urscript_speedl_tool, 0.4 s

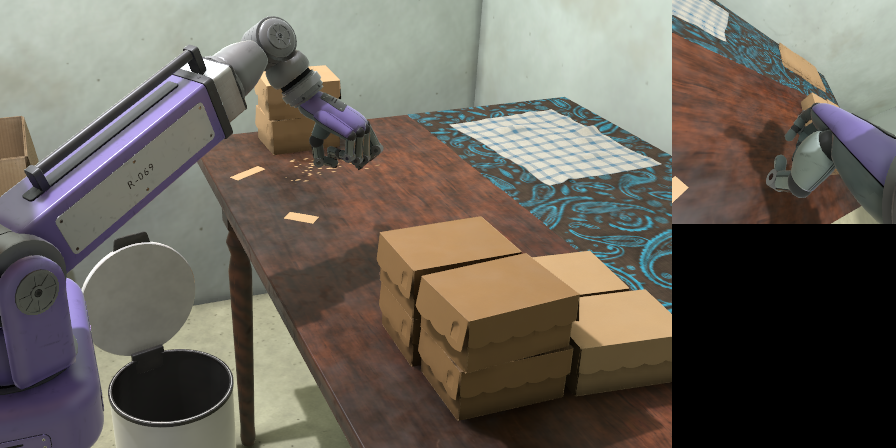R 19 541 1275, 2 100 -1, 98 -2 -20, 10, tips 18 27 104, 17 69 105, 6 36 87, -8 31 78, -18 32 70. Camera 1424, 0 44 90, 100 -1 0

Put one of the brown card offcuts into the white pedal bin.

speedl(in_tool([0.110, -0.177, 0.104, -0.04, 0.01, 0.28]), a=5)
rq_move(227)
set_thumb([0.000, 0.000, 0.000])
set_index([0.000, 0.000, 0.000])
set_middle([0.000, 0.000, 0.000])
set_ring([0.000, 0.000, 0.000])
set_little([0.000, 0.000, 0.000])
